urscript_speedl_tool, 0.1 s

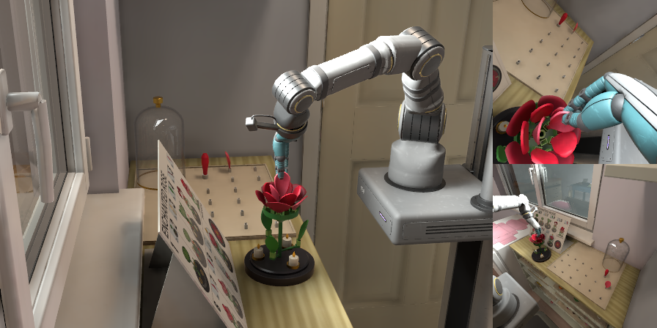R 77 497 1204, -2 100 -9, 3 9 100, 0, tips 12 35 105, 17 44 105, 4 45 105. Base. Camera 711, 0 37 93, 100 -1 0

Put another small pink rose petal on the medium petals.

speedl(in_tool([0.006, 0.003, 0.025, 0.00, 0.00, 0.00]), a=5)
rq_move(255)
set_thumb([0.000, 0.000, 0.000])
set_index([0.000, 0.000, 0.000])
set_middle([0.000, 0.000, 0.000])
set_base([0.000, 0.000, 0.00])
